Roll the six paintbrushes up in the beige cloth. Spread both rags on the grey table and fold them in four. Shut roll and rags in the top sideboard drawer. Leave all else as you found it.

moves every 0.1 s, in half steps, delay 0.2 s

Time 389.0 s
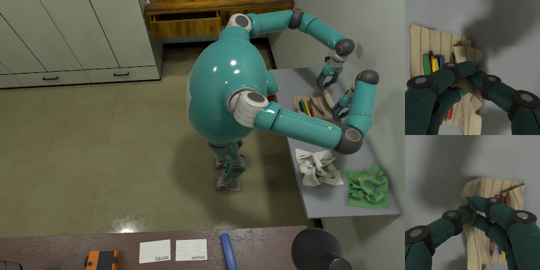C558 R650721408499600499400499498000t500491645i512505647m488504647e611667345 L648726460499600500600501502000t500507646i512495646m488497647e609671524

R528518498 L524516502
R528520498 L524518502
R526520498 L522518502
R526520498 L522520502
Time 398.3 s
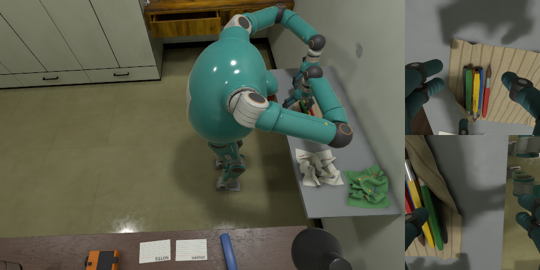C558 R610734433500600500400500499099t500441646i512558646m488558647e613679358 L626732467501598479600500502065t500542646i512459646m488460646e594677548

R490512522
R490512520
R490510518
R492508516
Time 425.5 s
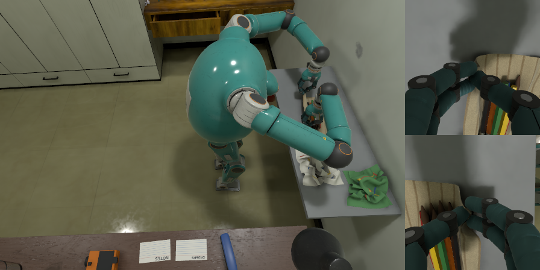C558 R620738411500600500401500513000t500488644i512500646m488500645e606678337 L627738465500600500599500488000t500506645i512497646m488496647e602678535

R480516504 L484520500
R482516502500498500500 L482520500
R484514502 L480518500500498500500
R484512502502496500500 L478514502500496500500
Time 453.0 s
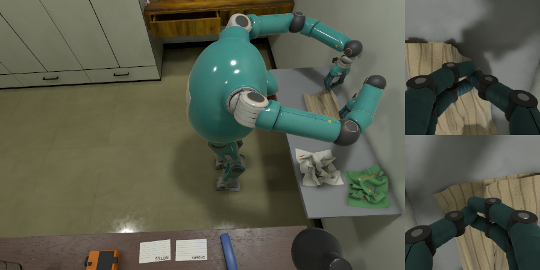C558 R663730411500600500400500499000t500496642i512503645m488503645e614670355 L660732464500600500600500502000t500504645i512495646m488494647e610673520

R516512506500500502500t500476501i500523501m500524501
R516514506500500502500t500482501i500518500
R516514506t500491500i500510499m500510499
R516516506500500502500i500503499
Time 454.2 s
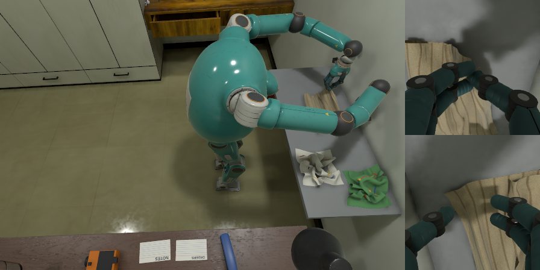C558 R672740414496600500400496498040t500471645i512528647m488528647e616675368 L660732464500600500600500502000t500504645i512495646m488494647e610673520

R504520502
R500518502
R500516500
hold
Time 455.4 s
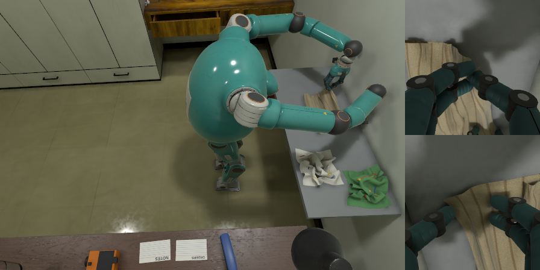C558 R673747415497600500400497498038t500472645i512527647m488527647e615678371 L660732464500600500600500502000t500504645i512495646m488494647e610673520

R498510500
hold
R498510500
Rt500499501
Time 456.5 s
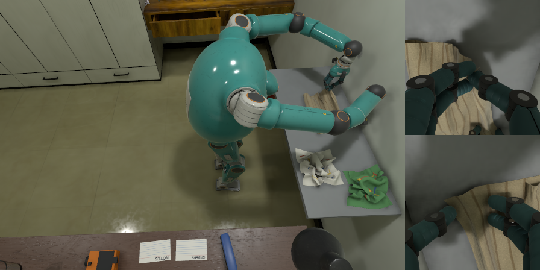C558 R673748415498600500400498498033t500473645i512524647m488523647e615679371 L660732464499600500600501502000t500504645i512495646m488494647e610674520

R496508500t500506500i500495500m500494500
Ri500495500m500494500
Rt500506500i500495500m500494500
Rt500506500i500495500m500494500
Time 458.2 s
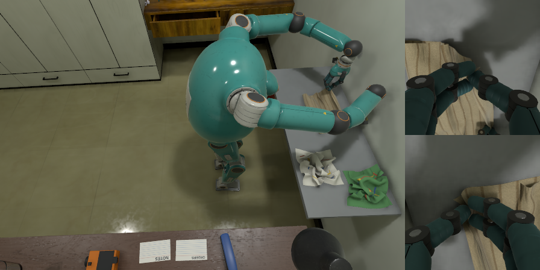C558 R673747415498600501400498498000t500489647i512503647m488502648e615678371 L660732464500600500600500502000t500504645i512495646m488494647e610673520

R496508498t500523487i500482490m500482490
R498508498t500522488i500483491
R498508498500500502500
hold
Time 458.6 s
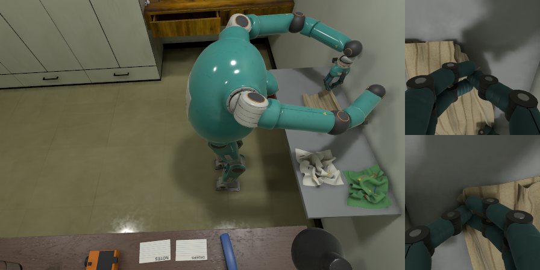C558 R673748415497600501400497498000t500491645i512501646m488500647e615679371 L660732464500600500600500502000t500504645i512495646m488494647e610674520

hold
R498510498
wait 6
R498508498
hold
hold
hold
hold
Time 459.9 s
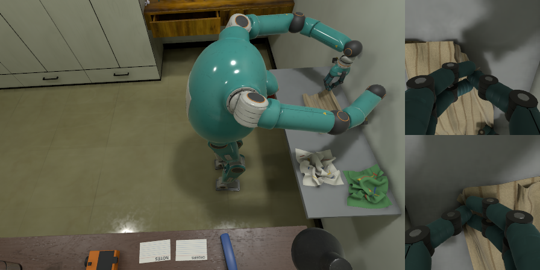C558 R673748415497600501400497498000t500491645i512501646m488500647e615679371 L660732464500600500600500502000t500504645i512495646m488494647e610674520

hold
R498502498498500500500 L500498500
R496494496498500498500
R496486496 L500496500
R496480496500500496500 L500496500
R494478498 L500496500500498500500
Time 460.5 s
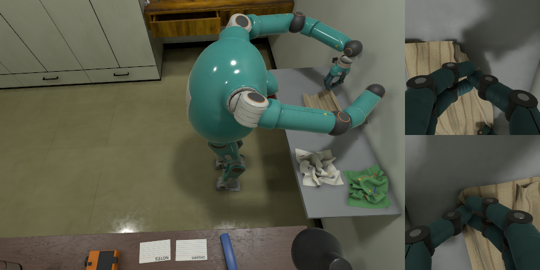C558 R672747415498600500400498498000t500491645i512501646m488500647e615678370 L660731464500600500600500502000t500504645i512495646m488494647e610673520

R492478496
R490480496500498500500 L498500502500498500500
R488480496500496500500 L498500502500496500500
R488480496 L498500502
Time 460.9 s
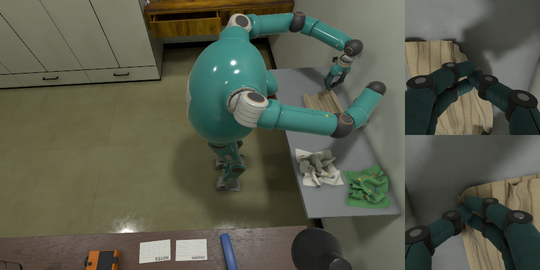C558 R671742414500600500400500497000t500491645i512501646m488500647e615676366 L660730464500600500600500503000t500504645i512495646m488494647e610673520

R486480496500498500500 L498500500500498500500
R486480496 L496500500500498500500
R486482498500496502500 L496500500500498500500
R486484498 L498498502
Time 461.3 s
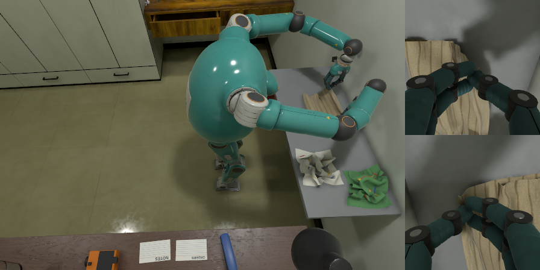C558 R668737413500600500400500495000t500491645i512501646m488500647e615674361 L659730464500600500600500505000t500504645i512495646m488494647e610673521

R484486498 L498498502500498500500
R486486496 L496498500
R488488496
R494494498500498500500
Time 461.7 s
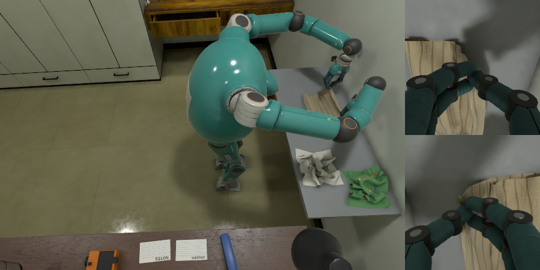C558 R665733413499600500400499494000t500491645i512501646m488500647e614672358 L658729465500600500600500507000t500504645i512495646m488494647e610673522

R498500500
L500500500
hold
R500500500
R500492500 L500494500
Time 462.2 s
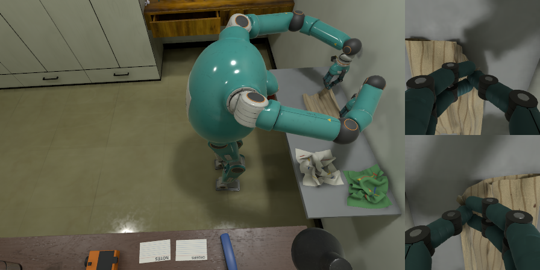C558 R664732412500600500400500493000t500491645i512501646m488500647e614671357 L658729465500600500600500507000t500504645i512495646m488494647e610673522

R502484500 L502486500500498500500
R504478500 L502480500
R502478500500498500500 L502480500
R500478500 L498482500500498500500
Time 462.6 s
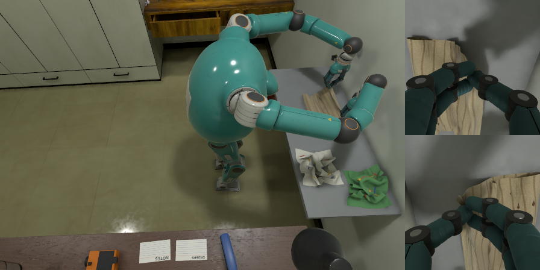C558 R664730412500600500400500493000t500491645i512501646m488500647e614670357 L658727465500600500600500508000t500504645i512495646m488494647e610672522

R496480500 L494482500
R490484500 L488484500
R484486500 L482486500
R478488500 L478488500
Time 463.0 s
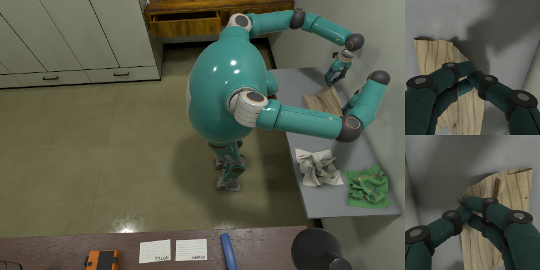C558 R664725412500600500400500492000t500491645i512501646m488500647e614668356 L658723465500600500600500509000t500504645i512495646m488494647e610670522

R474490500 L476490500
R474494500 L474492500500500502500
R474494500 L474494500
R474496498 L474494500
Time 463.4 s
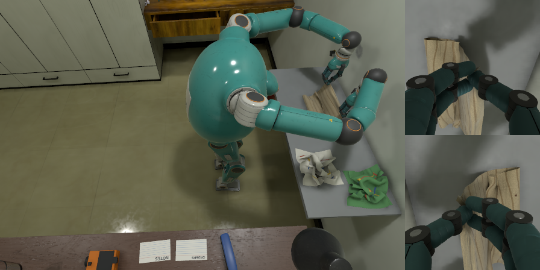C558 R659723412500600500400500492000t500491645i512501646m488500647e614666353 L653720464500600500600500509000t500504645i512495646m488494647e609669525

R476496498 L474496498
R476498498 L476498498
R478498498 L476498498
R478498498 L478498498
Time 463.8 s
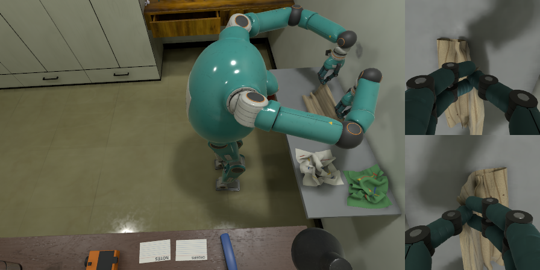C558 R653722412500600500400500492000t500491645i512501646m488500647e613666350 L647719464500600500600500509000t500504645i512495646m488494647e608668527

R480498500 L482498500
R488500500 L490500500
L496500500
hold
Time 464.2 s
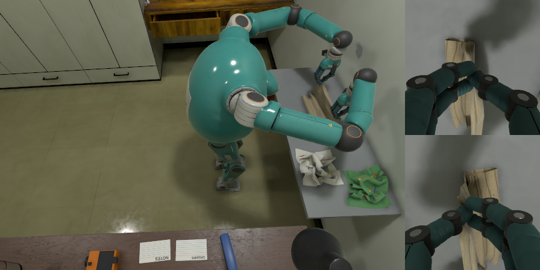C558 R649721412500600500400500492000t500491645i512501646m488500647e612666347 L643719464500600500600500509000t500504645i512495646m488494647e607669529

hold
hold
hold
hold
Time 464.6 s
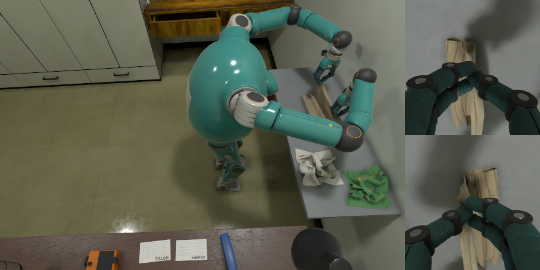C558 R649721411500600500400500492000t500491645i512501646m488500647e611666347 L643719464500600500600500509000t500504645i512495646m488494647e607669529

R494502500 L492502498
R488504498500498500500 L484504498
R484504498 L480506500500498500500
R482504500 L478506500
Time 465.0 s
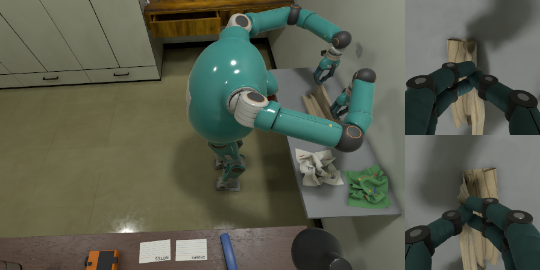C558 R648722411500600500400500492000t500491645i512501646m488500647e611666347 L641719463500600500600500509000t500504645i512495646m488494647e607669530

R482506500 L478508500
R482506498500498500500 L476508498
R482506498 L476508498
R480506498 L476506498500498500500
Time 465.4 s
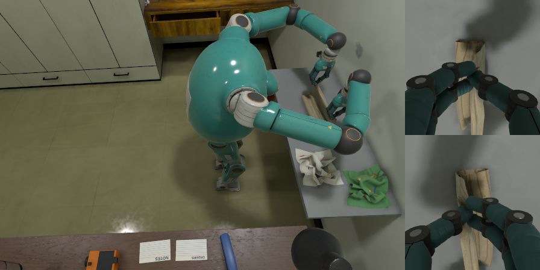C558 R644723411500600500400500491000t500491645i512501646m488500647e611667345 L637721463500600500600500510000t500504645i512495646m488494647e606670531

R480508498500498500500 L476508500
R480510500 L476512500
R480512500 L476514498
R482514498 L478516498
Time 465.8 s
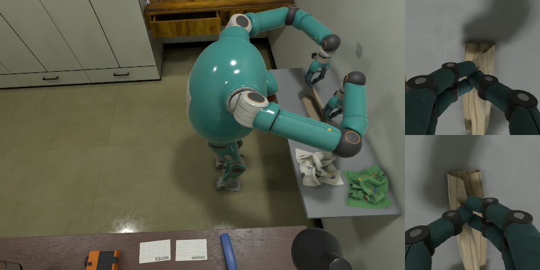C558 R640724411500600500401500489000t500491645i512501646m488500647e610668342 L631722463500600500599500510000t500504645i512495646m488494647e605671533

R482514498 L478518498
R482516498 L480520500
R482518498 L480520500
R482518500 L480520500
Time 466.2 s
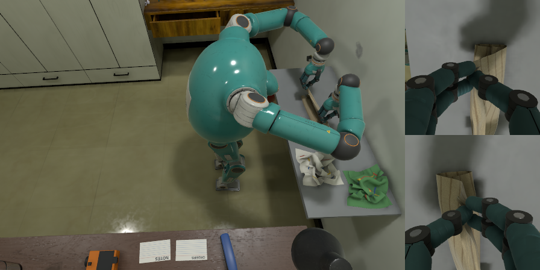C558 R636727410500600500401500489000t500491645i512501646m488500647e609669341 L626726462500600500599500510000t500504645i512495646m488494647e604673534

R484516500 L482520498
R486518500 L484522498
R488520498 L486524498
R490520498 L488524500
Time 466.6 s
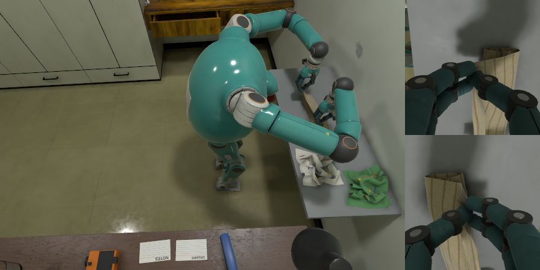C558 R632731410500600500401500489000t500491645i512501646m488500647e608671340 L622731462500600500599500510000t500504645i512495646m488494647e603676535

R492520500 L490524500
R492520500 L490524498
R492520500 L494524498
R494520500 L496524500
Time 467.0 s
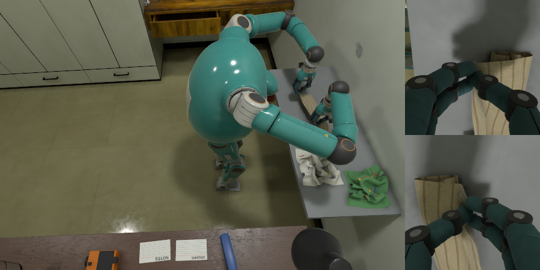C558 R630736410500600500401500489000t500491645i512501646m488500647e607674339 L620736462500600500599500510000t500504645i512495646m488494647e602679535

R498520500 L496524500
R500518500 L498522500
R500518500 L502520500
R500518500 L502518500
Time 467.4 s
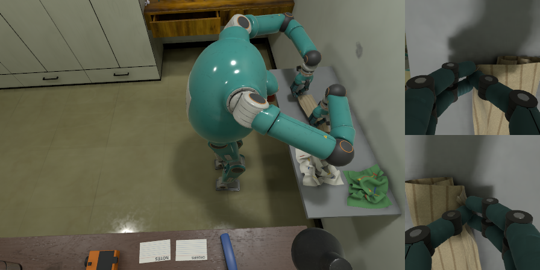C558 R629740410500600500401500489000t500491645i512501646m488500647e606676339 L619741462500600500599500510000t500504645i512495646m488494647e601682535

hold
L500504500
hold
hold
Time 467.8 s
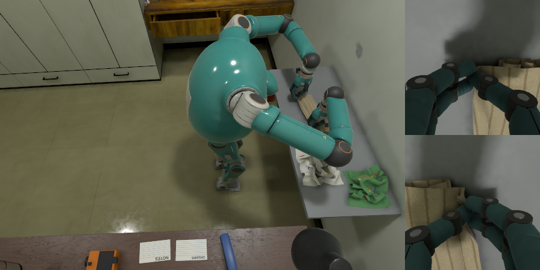C558 R629743410500600500401500489000t500491645i512501646m488500647e606678339 L619744462500600500599500510000t500504645i512495646m488494647e601684535

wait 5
Rt500518490i500487492m500487492 Lt500486492i500510495m500511494
Rt500507496i500499497m500499497 Lt500498496i500501497m500502497
Rt500494500i500513500m500514500 Lt500511500i500490500m500491500
Rt500488501i500517501m500518501 Lt500516501i500486501m500487501
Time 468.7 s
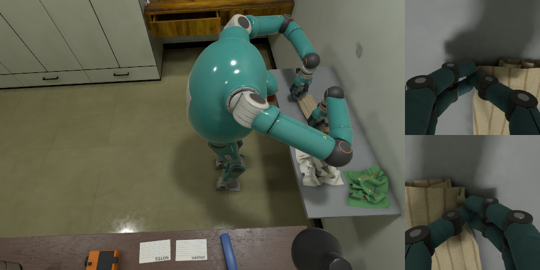C558 R629743410500600500401500489000t500491645i512501646m488500646e606678339 L619744462500600500599500510000t500504645i512495646m488494647e601684535

Rt500486501i500518501m500518501 Lt500516501i500485501m500487501
Rt500492501i500510501m500510501 Lt500508501i500492501m500493501
Rt500498500i500504500m500503500 Li500497500m500497500
hold
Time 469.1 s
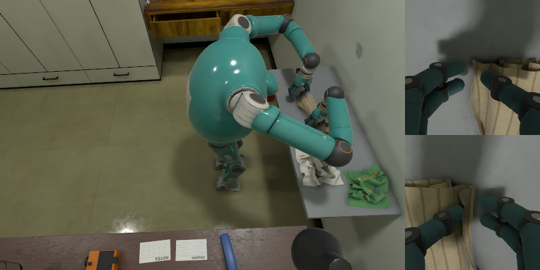C558 R629743410500600500401500489020t500480645i512518647m488518647e606678339 L619744462500600500599500510021t500519645i512482646m488482647e601684535

Ri500499500 Li500501500
hold
hold
hold
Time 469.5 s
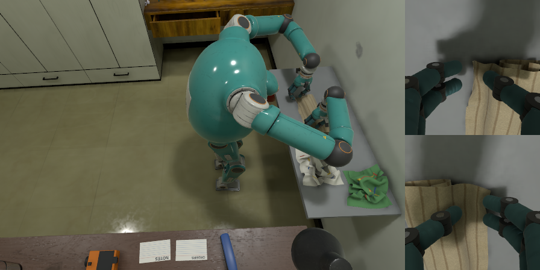C558 R629743410500600500401500489022t500480646i512519647m488519647e606678339 L619744462500600500599500510023t500520646i512481646m488481647e601684535

hold
hold
hold
hold
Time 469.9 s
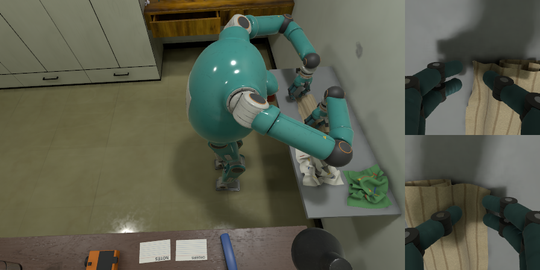C558 R629743410500600500401500489022t500480646i512519647m488519647e606678339 L619744462500600500599500510023t500520646i512481646m488481647e601684535

R492498498 L494498500
R486498498 L488498498
R482496498 L486496498
R480496498 L484496500
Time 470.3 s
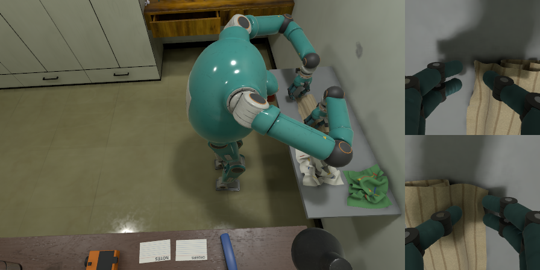C558 R628743410500600500401500489022t500480646i512519647m488519647e606678339 L618744462500600500599500510023t500520646i512481646m488481647e601684535

R478496498 L482496500
R478494500 L480494498
R480492500 L482492498
R482490498 L484488500
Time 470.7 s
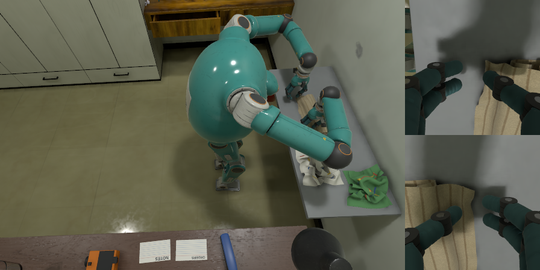C558 R623742409500600500401500489022t500480646i512519647m488519647e605678337 L614743461500600500599500510023t500520646i512481646m488481647e601684536

R484486498 L488486500
R488484500 L490484500
R492484500 L492484500
R494486500 L494486500
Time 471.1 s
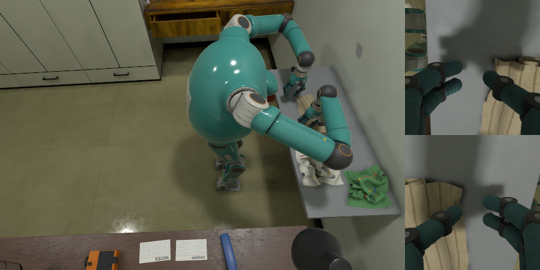C558 R620739409500600500401500489022t500480646i512519647m488519647e605677336 L611740461500600500599500510023t500520646i512481646m488481647e601683536

R496490500 L496492500
hold
hold
hold
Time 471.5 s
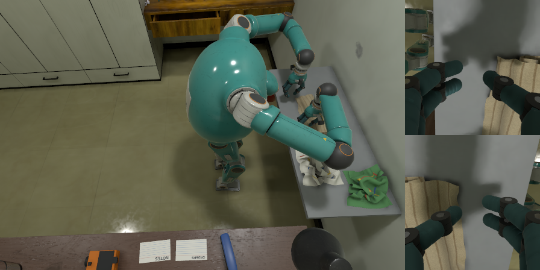C558 R618736409500600500401500489022t500480646i512519647m488519647e605675335 L610738461500600500599500510023t500520646i512481646m488481647e601682536

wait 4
R508496494504502500500t500496500i500504500m500504500 L508496494t500503499i500496500m500497500
R514492486508504500500t500488500i500513500m500512500 L518492488502498500500t500512499i500488500m500488500
R518490482510506500500t500480500i500521500m500520500 L522492486t500520500i500480500m500480500
R518490482510506500500t500475500i500525500m500525500 L522492486t500525500i500475500m500475500
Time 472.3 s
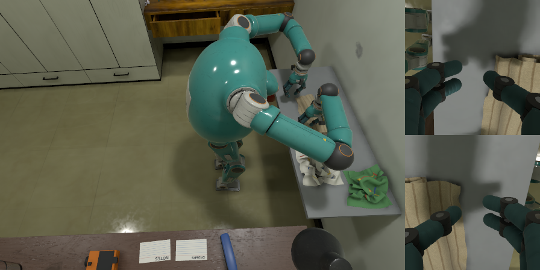C558 R620736408500600502400500490026t500478646i512521647m488521647e604675335 L611738460500600500599500511026t500522646i512479646m488479647e601682536

R520490482512506500500t500473500i500527500m500527500 L522492486t500520500i500479500m500480500
R520488480512506500500t500480499i500521499m500521499 L522492484i500487500
R520488480512506500500 L524492482
R520492480512504500500 L524492482
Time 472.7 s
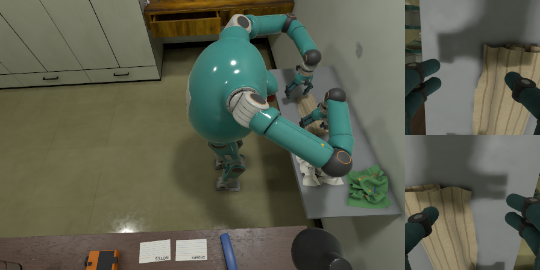C558 R624734404500599510400501495084t500448646i512550647m488550648e600674328 L616736457500600501599500511077t500548646i512454647m488454647e604681532

R520494480512504500500t500498500i500502500 L524496480
R518494482510502502500 L524498478
R518496482510502500500 L524498478
R518498482510502500500 L526500476
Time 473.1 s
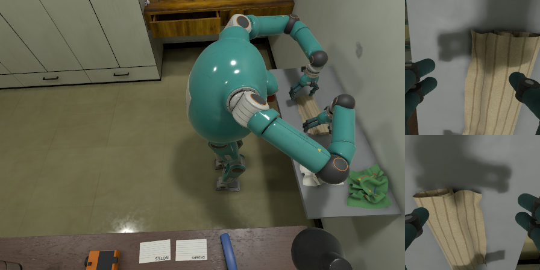C558 R628732400500598519400500498099t500441645i512558646m488558646e596673322 L622735453500600501599500511083t500551646i512451647m488451647e606680527

R518500482510500500500 L526500474
R516500482512500500500 L526500474
R518500480512500500500 L526502474
R518500480510500500500 L526502474
